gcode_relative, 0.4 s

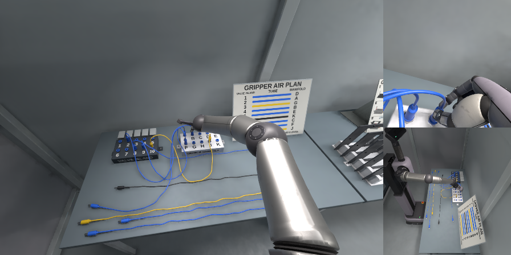R 690 -74 84, 16 31 -94, 90 -43 1, 0, tips 14 30 104, 14 47 104, 5 37 60, -8 34 54. Base. Camera 126 -10 680, 70 -7 -71, -11 -99 0

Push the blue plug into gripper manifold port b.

G91 G1 X-0.1 Y-0.6 Z6.5
M100 (middle) 0.0 0.1 -2.3
M100 (ring) 0.0 1.0 -2.8
